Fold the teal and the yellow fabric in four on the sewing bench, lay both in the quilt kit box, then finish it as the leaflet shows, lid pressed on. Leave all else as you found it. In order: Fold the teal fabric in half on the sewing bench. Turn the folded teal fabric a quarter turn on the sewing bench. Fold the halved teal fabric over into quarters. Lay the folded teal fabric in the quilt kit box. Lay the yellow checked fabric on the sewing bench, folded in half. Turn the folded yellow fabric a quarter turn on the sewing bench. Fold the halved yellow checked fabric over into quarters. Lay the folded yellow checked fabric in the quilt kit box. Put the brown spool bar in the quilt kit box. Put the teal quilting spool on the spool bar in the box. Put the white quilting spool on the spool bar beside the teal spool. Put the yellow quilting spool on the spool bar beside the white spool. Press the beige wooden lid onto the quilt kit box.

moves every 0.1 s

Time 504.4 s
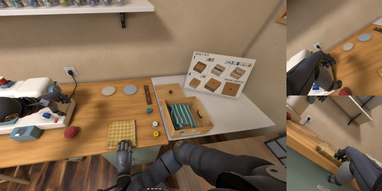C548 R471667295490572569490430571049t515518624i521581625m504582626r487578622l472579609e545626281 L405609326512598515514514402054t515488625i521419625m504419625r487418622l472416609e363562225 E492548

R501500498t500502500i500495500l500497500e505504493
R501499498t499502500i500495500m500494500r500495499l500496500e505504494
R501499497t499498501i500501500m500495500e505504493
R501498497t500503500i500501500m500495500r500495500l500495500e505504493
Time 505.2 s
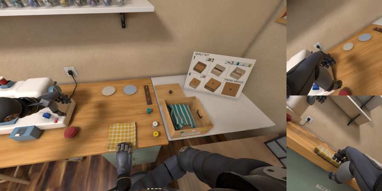C548 R471666293490572569490431571035t515526624i521579625m504572626r487568622l472569609e549629275 L405609326512598515514514402054t515488625i521419625m504419625r487418622l472416609e363562224 E492548

R501498498t500503500m500494499r500495500l500496500e504504494
R501498498t500503500m500494499r500495500l500495500e504503493
R500497498t500504500m500494500r500495500l500496500e504503493
R500497497t500504500m500491500r500494500l500494500e504503492
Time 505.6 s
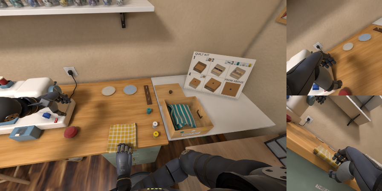C548 R471665292491572569490431571028t515530624i521579625m504566626r487563622l472564609e551630272 L405609326512598515514514402054t515488625i521419625m504419625r487418622l472416609e363562224 E492548

R501497497m500495500r500494500e504503492
R501498498t500503500m500494499r500494500l500494500e504503493
R500498498t500504500m500494499r500494500l500494500e504503493
R500497498m500494500r500494500l500494500e503503493
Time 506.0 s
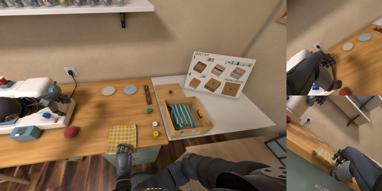C548 R472663291491572569490431571020t516534624i521579625m504559626r487555622l472556609e553632269 L405609326512598515514514402054t515488625i521419625m504419625r487418622l472416609e363562224 E492548

Rt499504500m500494500r500494499l501494500e502501495
Rt499504500m500494500r500493499l501494500
Rt500505500m500493499r500494499
Rt500506500m500494499
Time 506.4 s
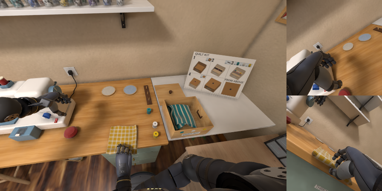C548 R472663291490572569490431571018t515535625i521579625m503556627r487550622l473550610e553632268 L405609326512598515514514402054t515488625i521419625m504419625r487418622l472416609e363562225 E492548

Rt500508499m501497498
Rt500509499
Rt501516494i500493499m501491496r501509499l500511500
R500500500t503527488i500487498m501487495l500512500
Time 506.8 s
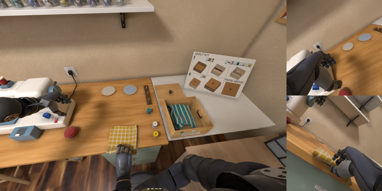C548 R472663291491572569490430571012t515541625i521578625m504558627r487552622l473551610e553632268 L405609326512598515514514402054t515488625i521419625m504419625r487418622l472416609e363562225 E492548

R500497500t504534482i499482497m501484493e503502496
R500495500t503528484e504503494
R501494500t502524486m501482492r501496499l500500499e505502493
R500494500i500490497l500499500e504502494
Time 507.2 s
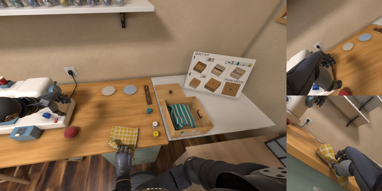C548 R472661291491572569490431571000t519555619i520570624m502551626r488557621l473560609e555633266 L405609326512598515514514402054t515488625i521419625m504419625r487418622l472416609e363562224 E492548

R500494500t500520489m502487494e504502493
R500494500r500498499l500499500e503502493
R500495500r500499500e503502493
R500497500i500486497e502501494
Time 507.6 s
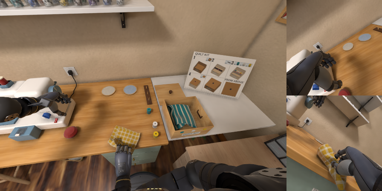C548 R472658291491572569490431571000t520557619i520572625m504547624r488554620l473559609e556633263 L405609326512598515514514402054t515488625i521419625m504419625r487418622l472416609e363562224 E492548

hold
hold
hold
hold
R503492509496494500500
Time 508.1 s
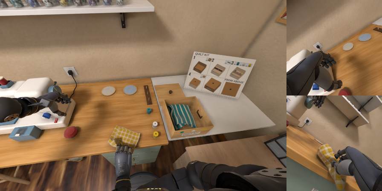C548 R472658291491572569490431571000t520558619i520573625m504546624r488554620l473559609e556634263 L405609326512598515514514402054t515488625i521419625m504419625r487418622l472416609e363562224 E492548

R505483517493487500500
R507479522491484501500
R507479522490483501500
R506478522490483500500e533479535
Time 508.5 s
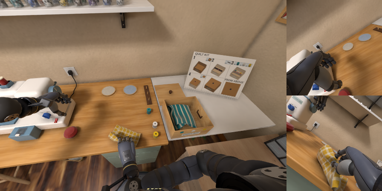C548 R473651298477580556474440576000t520558619i520573625m504546624r488553620l473559609e569629274 L405609326512598515514514402054t515488625i521419625m504419625r487418622l472416609e362562224 E492548

R506477522491484500500e531475535
R506476522491486500500e528474532
R508474522490489500500e524473529
R510467526490494499500m501494497e517473529
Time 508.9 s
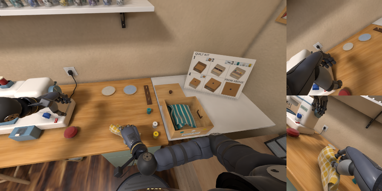C548 R475642306468586540460449576000t520558619i520573625m504546623r488553620l473559609e581618288 L405609326512598515514514402054t515488625i521419625m504419625r487418622l472416609e363562224 E492548

R511460530489499499500e511472529
R512456531488501498500e507470529
R513455531488502497500e506467529
R515455530488502497500e506465527
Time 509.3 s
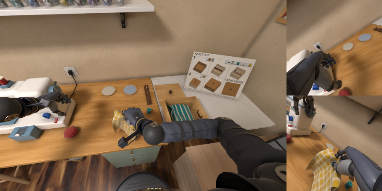C548 R481623320470592523457465583000t521558619i521573625m504546624r488553620l473559609e585605300 L405609326512598515514514402054t515488625i521419625m504419625r487418622l472416609e363562224 E492548

R517456529488502498500e508464524
R523458526488501497500
R529460523489501496500
R537464518492501496500
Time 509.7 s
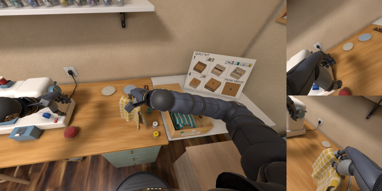C548 R489607329474596510458479588000t521558619i521572625m504546624r488553620l473559609e590590308 L405609326512598515514514402054t515488625i521419625m504419625r487418622l472416609e363562224 E492548

R543470512496500495500
R548475507498500495500
R550479505498500495500
R552483504498500495500
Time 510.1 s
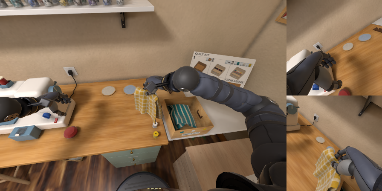C548 R510594335481598504457488590000t521558619i521572625m504546624r488553620l473559609e606579303 L405609326512598515514514402054t515488625i521419625m504419625r487418622l472416609e363562224 E492548

R552485502498500494500e542475471
R553488500498499494500
R554492498498499495500
R554497497499499495500
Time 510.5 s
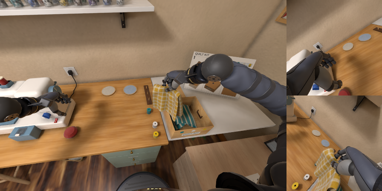C548 R530589335488599502456493589000t521558619i521572625m504546624r488553620l473559609e623569289 L405609326512598515514514402054t515488625i521419625m504419625r487418622l472416609e363562224 E492548

R554499495499499495500
R554501494499499494500
R553502494499499495500
R546503495499499496500
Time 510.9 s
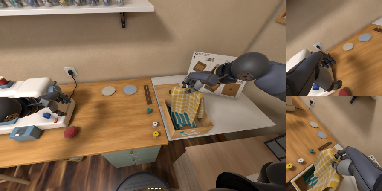C548 R553589333496600501454498589000t521558619i521572625m504546624r488553620l473559609e635558267 L405609326512598515514514402054t515488625i521419625m504419625r487418622l472416609e362562224 E492548

R537502496500499496500
R521501498
L500500500
hold
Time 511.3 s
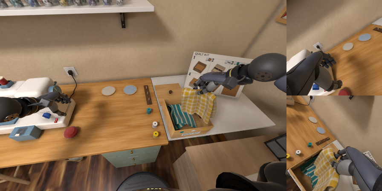C548 R567590332500600500453500588000t521558619i521572625m504546624r488553620l473559609e637551256 L405609326512598515514514402054t515488625i521419625m504419625r487418622l472416609e362562225 E492548

hold
hold
hold
hold
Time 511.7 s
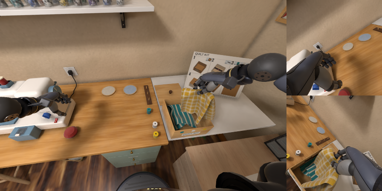C548 R566590332500600500453500588000t521558619i521572625m504546624r488553620l473559609e637551257 L405609326512598515514514402054t515488625i521419625m504419625r487418622l472416609e363562224 E492548

hold
hold
hold
hold
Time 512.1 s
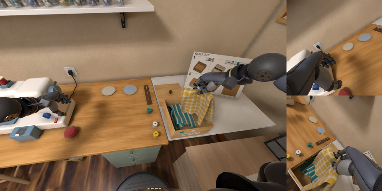C548 R566590332500600500453500588000t521558619i521572625m504546624r488553620l473559609e637551257 L405609326512598515514514402054t515488625i521419625m504419625r487418622l472416609e363562224 E492548

hold
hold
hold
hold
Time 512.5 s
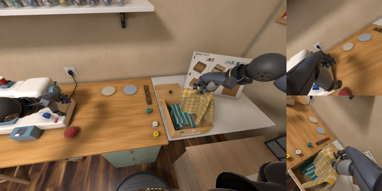C548 R566590332500600500453500588000t521558619i521572625m504546624r488553620l473559609e637551257 L405609326512598515514514402054t515488625i521419625m504419625r487418622l472416609e363562224 E492548

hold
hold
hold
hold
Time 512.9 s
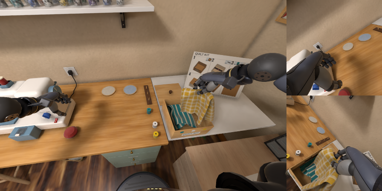C548 R566590332500600500453500588000t521558619i521572625m504546624r488553620l473559609e637551257 L405609326512598515514514402054t515488625i521419625m504419625r487418622l472416609e363562224 E492548

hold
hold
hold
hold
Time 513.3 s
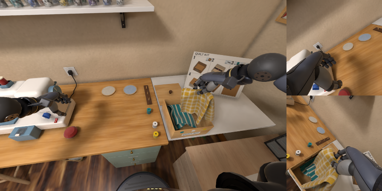C548 R566590332500600500453500588000t521558619i521572625m504546624r488553620l473559609e637551257 L405609326512598515514514402054t515488625i521419625m504419625r487418622l472416609e363562224 E492548

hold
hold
R501501503501493502500
R502503506502485503500
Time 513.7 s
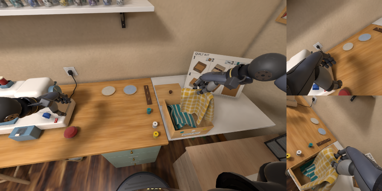C548 R566590332499600501450499586000t521558619i521572625m504546624r488553620l473559609e638551256 L405609326512598515514514402054t515488625i521419625m504419625r487418622l472416609e363562224 E492548

R502503507503482504500
R502503507503481504500
R502503508503481504500
R502504508503482505500
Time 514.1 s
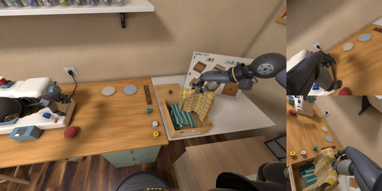C548 R567592336492600504426491567000t521558619i521573625m504545624r488553620l473559609e638551256 L405609326512598515514514402054t515488625i521419625m504419625r487418622l472416609e363562224 E492548

R502503507503482505500
R502503507503481504500
R502504508503481503500
R502504508503481504500
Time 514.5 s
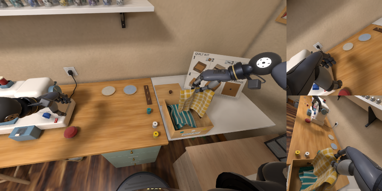C548 R568593339484599505412484544000t521558619i520573625m504545624r488553620l473559609e637554260 L405609326512598515514514402054t515488625i521419625m504419625r487418622l472416609e362562224 E492548

R501503508503482504500
R501503508503482504500
R502504507503481504500
R502503507503482503500
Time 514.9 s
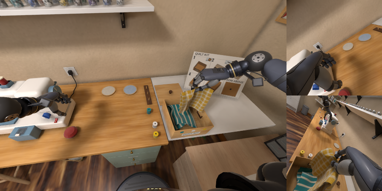C548 R568595342477597504404477518000t521558619i520573625m504545623r488553620l473559609e635560267 L405609326512598515514514402054t515488625i521419625m504419625r487418622l472416609e363562224 E492548

R501502505502489502500
hold
Rl500499500
hold
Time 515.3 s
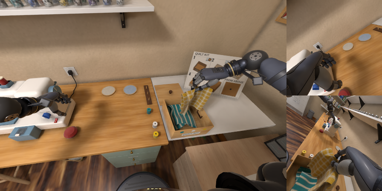C548 R568595343476597503404475512000t521558619i520573625m504545623r488553620l473559609e633562270 L405609326512598515514514402054t515488625i521419625m504419625r487418622l472416609e363562224 E492548

hold
hold
hold
hold
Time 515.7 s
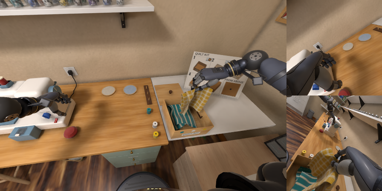C548 R568595343476597503404475512000t521558619i520573625m504545623r488553620l473558609e633562270 L405609326512598515514514402054t515488625i521419625m504419625r487418622l472416609e363562224 E492548

hold
hold
hold
hold
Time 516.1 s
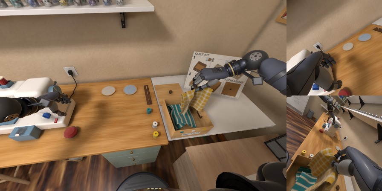C548 R568595343476597503404475512000t521558619i520573625m504545623r488553620l473558609e633562270 L405609326512598515514514402054t515488625i521419625m504419625r487418622l472416609e363562224 E492548

hold
hold
hold
hold
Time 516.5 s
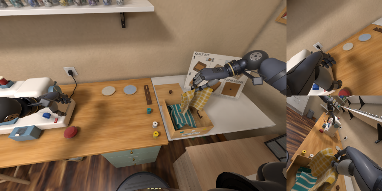C548 R568595343476597503404476512000t521558619i520573625m504545623r488553620l473558609e633562270 L405609326512598515514514402054t515488625i521419625m504419625r487418622l472416609e363562224 E492548

hold
hold
hold
hold
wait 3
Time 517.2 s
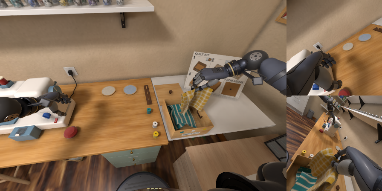C548 R568595343476597503404476512000t521558619i520573625m504545623r488553620l473558609e633562270 L405609326512598515514514402054t515488625i521419625m504419625r487418622l472416609e363562224 E492548

hold
R501510495
R503521490
R504526484
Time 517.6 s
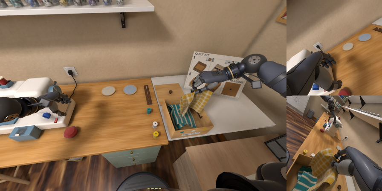C548 R568598342476597503404476512000t521558619i520573625m504545623r488553620l473558609e634561268 L405609326512598515514514402054t515488625i521419625m504419625r487418622l472416609e363562224 E492548

R504525480499500500500
R504521477497500499500
R504518476496500499500
R504514474495500500500
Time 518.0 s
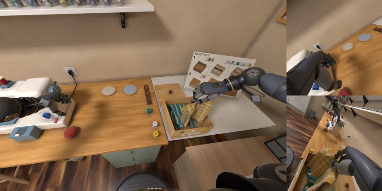C548 R570609332477597500404477513000t521558619i520573625m504545623r488553620l473558609e636557261 L405609326512598515514514402054t515488625i521419625m504419625r487418622l472416609e362562224 E492548

R504512473495500500500
R504510472495500499500
R504510472495499499500
R504510474496499499500
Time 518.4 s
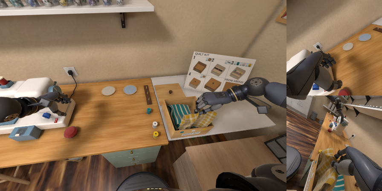C548 R572613320477597493403478514000t521558619i520573625m504545623r488553620l473558609e638550255 L405609326512598515514514402054t515488625i521419625m504419625r487418622l472416609e362562224 E492548

R504509478496500499500
R502505486
hold
hold
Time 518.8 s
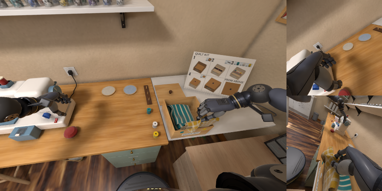C548 R573616313478597490403480515000t521558619i520573625m504545623r488553620l473558609e638546252 L405609326512598515514514402054t515488625i521419625m504419625r487418622l472416609e362562225 E492548

hold
hold
hold
hold
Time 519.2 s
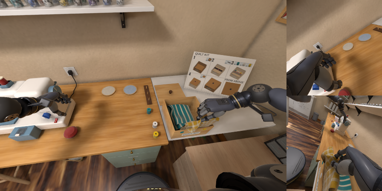C548 R573616313478597489403480515000t521558619i520573625m504545623r488553620l473558609e638546252 L405609326512598515514514402054t515488625i521419625m504419625r487418622l472416609e363562224 E492548

hold
hold
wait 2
R500509503501500499500
R499518506501500498500
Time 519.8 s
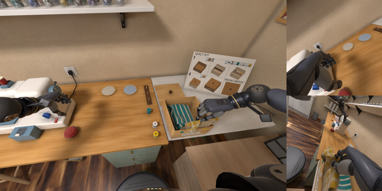C548 R573618314479597490403481515000t521558619i520573625m504545623r488553620l473558609e638547253 L405609326512598515514514402054t515488625i521419625m504419625r487418622l472416609e363562225 E492548

R499522509502499498500
R499521512504500498500
R498520515506500498500
R497519516507500498500
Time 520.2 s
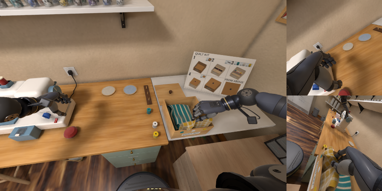C548 R572627320482598496402482513000t521558619i520573625m504545623r488553620l473558609e637553257 L405609326512598515514514402054t515488625i521419625m504419625r487418622l472416609e362562224 E492548

R497518517507500498500
R497517517507500498500
R498516516507500498500
R498514514507500498500
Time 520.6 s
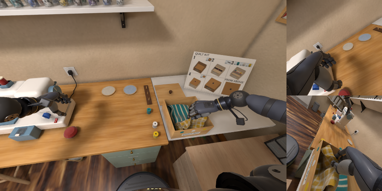C548 R571635327484599506402484511000t521558619i520573625m504545623r488553620l473558609e636559261 L405609326512598515514514402054t515488625i521419625m504419625r487418622l472416609e362562224 E492548

R499508509
hold
hold
hold
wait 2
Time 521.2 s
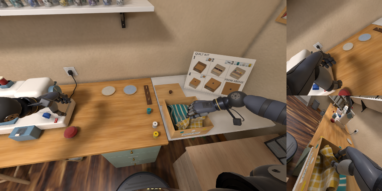C548 R571636329485599508402484511000t521558619i520573625m504545623r488553620l473558609e636561262 L405609326512598515514514402054t515488625i521419625m504419625r487418622l472416609e363562224 E492548

R499508509503500499500
R498515517506500499500
R497520522507500499500e495515512
R497520523508501498500
